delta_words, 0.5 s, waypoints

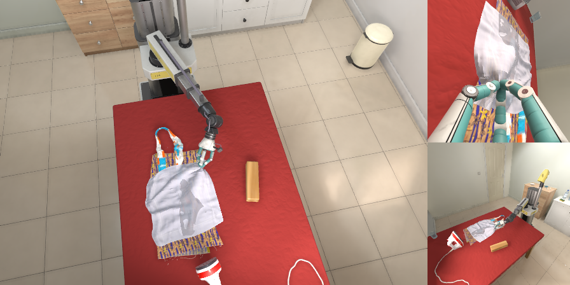R -47 1527 629, -27 55 -79, -91 -41 3, 0, tips 0 -6 146, 7 5 149, -5 8 145. Camera 1603, 1 89 45, 100 -1 0

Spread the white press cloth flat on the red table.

R right 3 up 27 away 83 tipnear 7 ccw 6 tipleft 2 open 1t500512494i481488487m510490492
